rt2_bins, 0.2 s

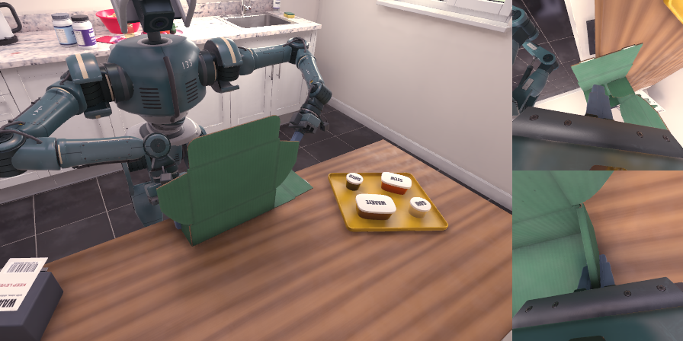R 456 -112 874, 49 3 -87, 5 -100 0, 9. L 368 295 921, 27 -67 -69, 87 -15 48, 0. Base. Camera 1015 -241 1473, -67 42 -61, 51 86 3

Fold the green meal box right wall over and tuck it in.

0 128 128 128 128 128 128 255 123 137 123 157 98 86 255 128 128 128
